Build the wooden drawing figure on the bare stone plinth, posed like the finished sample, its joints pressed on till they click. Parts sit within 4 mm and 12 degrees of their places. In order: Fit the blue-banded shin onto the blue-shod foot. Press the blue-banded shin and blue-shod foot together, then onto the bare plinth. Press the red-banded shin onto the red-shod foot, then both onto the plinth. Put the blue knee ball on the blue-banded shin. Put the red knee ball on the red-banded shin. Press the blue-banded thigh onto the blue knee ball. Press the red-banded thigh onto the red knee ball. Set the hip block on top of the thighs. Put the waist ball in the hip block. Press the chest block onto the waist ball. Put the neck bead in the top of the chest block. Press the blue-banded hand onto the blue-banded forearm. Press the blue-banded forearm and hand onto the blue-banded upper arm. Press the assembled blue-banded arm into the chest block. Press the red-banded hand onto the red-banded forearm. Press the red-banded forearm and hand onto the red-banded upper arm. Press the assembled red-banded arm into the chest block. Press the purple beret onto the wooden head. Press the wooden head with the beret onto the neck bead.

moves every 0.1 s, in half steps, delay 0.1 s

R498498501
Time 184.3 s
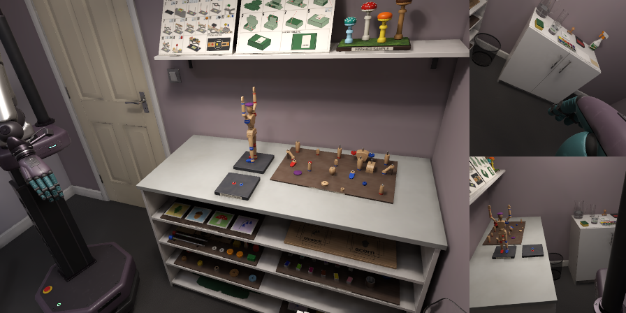C530 R323641467500600500576500435096t515488623i521606624m504606625r487607622l472604602e277517526

R498502501
R498510501e500512500
R496524501e500524500
R496538501e498540501
R496552501e502552499
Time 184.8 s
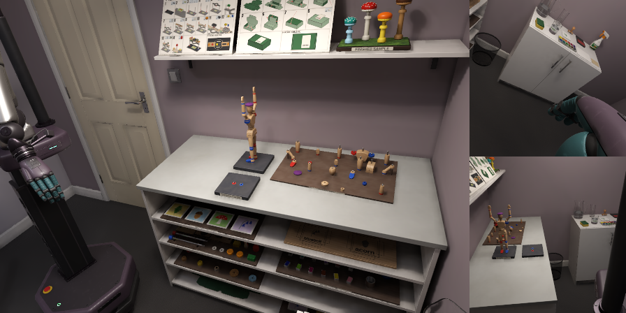C530 R323644467500600500576500436096t515488623i521606624m504606625r487607622l472604602e278519526

R498564501e510560497
R498570501e515566496
R498568501e512564497
R498564501e506562498
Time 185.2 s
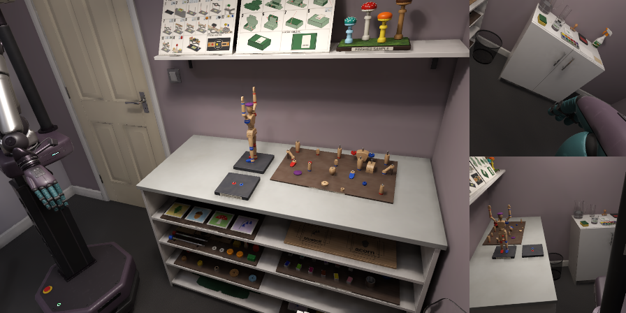C530 R323655467500600500576500435096t515488623i521606624m504606625r487607622l472604602e279529525

R496560501e502560499
R496556501e498558501
R496558501e500558500
R498556501e498558501
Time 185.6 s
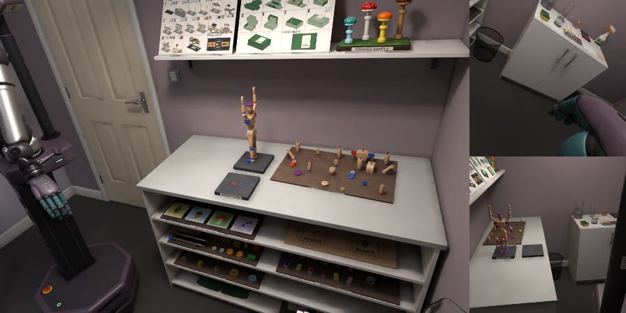C530 R323663467500600500576500436096t515488623i521606624m504606625r487607622l472604602e280537525

R498558501e500560500
R498558501e500560500
R498556501e498558501
R498556501e498558501
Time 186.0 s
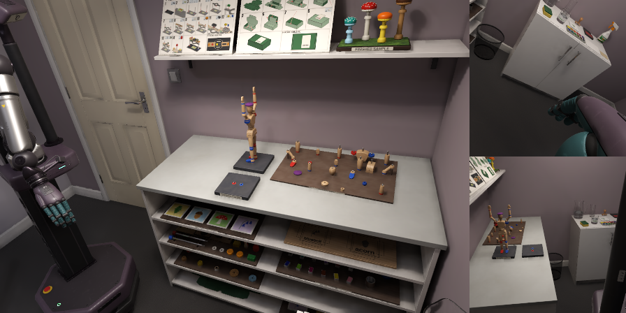C530 R323672467500600500576500436096t515488623i521606624m504606625r487607622l472604602e280546525

R498558501e500558500
R498556501e498558501
R498556501e498558501
R498556501e498558501
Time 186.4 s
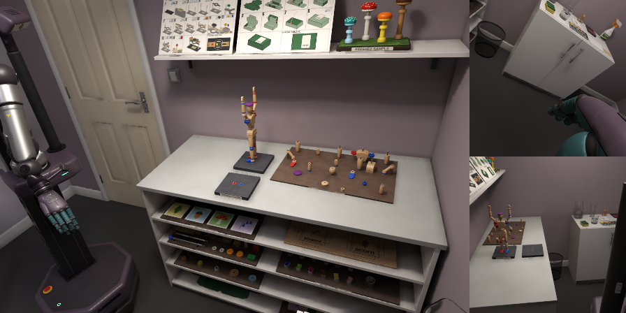C530 R323681467500600500576500436096t515488623i521606624m504606625r487607622l472604602e279555525

R498556501e498558501
R498554501e494558502
R498544501e485554506
R496532501e485540506
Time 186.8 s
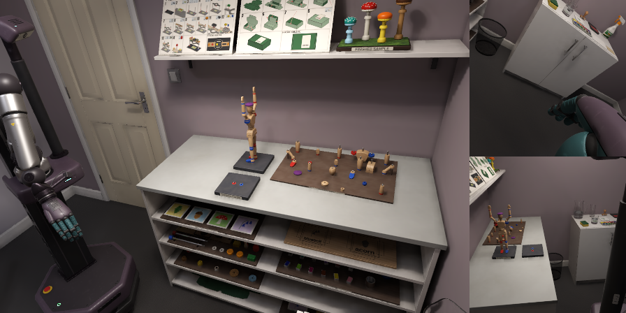C530 R323690467500600500576500436096t515488623i521606624m504606625r487607622l472604602e279564526

hold
hold
hold
hold
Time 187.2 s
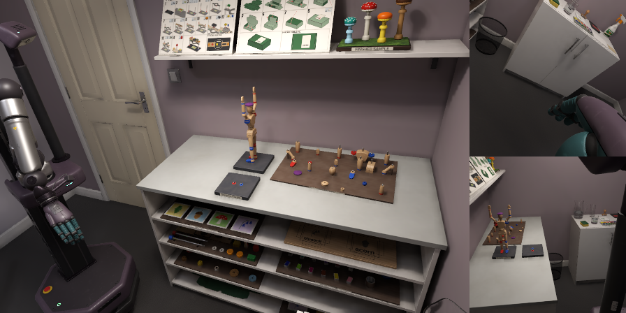C530 R323691467500600500576500435096t515488623i521606624m504606625r487607622l472604602e277567526

hold
B501499501
B503497504
B507494509
B511491513
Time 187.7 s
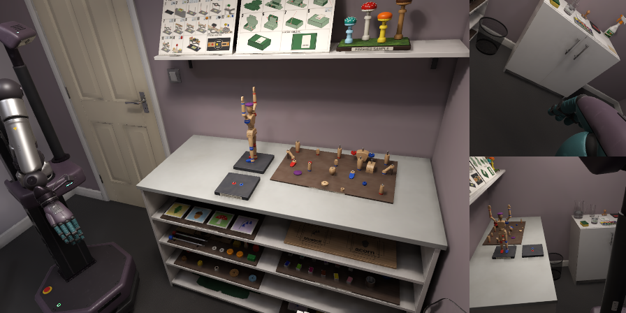C530 R324691467500600500577500436096t515488623i521606624m504606625r487607622l472604602e278567525

B514487517
B517484521
B520482525
B524480529
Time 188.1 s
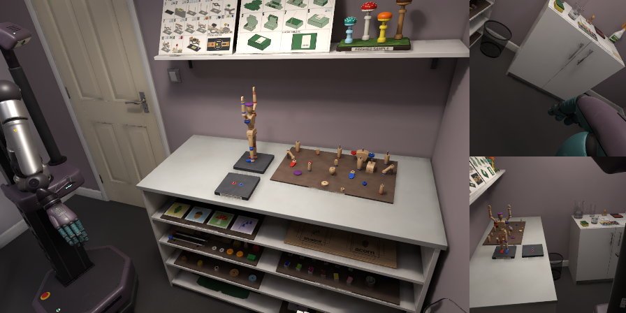C530 R331691462500600500581500442096t515488623i521606624m504606625r487607622l472604602e281567518

B527477533
R499500498 B530474537
B533472540
B537469544
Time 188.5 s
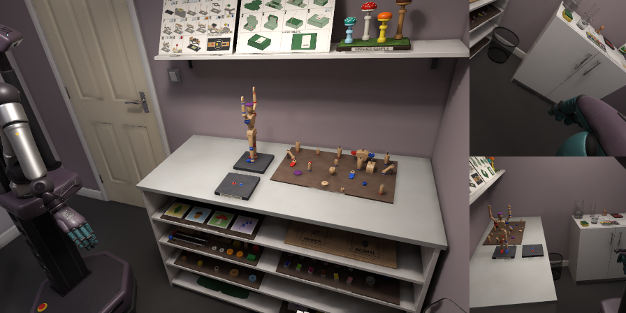C530 R341691457500600500586500449096t515488623i521606624m504606625r487607622l472604602e287567507

B539467547
B542465551
B544464554
B547462557
